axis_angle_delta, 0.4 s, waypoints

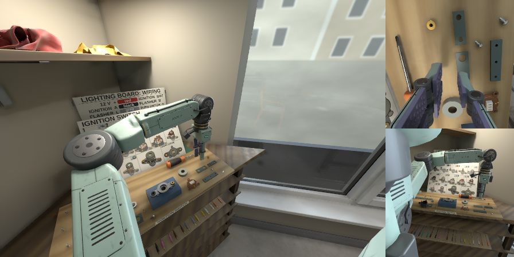R 640 -309 90, -1 1 -100, -100 3 1, 20. Base. Camera 236 -44 483, 77 -43 -47, -48 -87 0

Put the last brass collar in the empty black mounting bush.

position: 2.5 -6.7 -2.7; rotation: -0.06 -0.11 0.99 7.2
base: 0.0 0.0 0.0
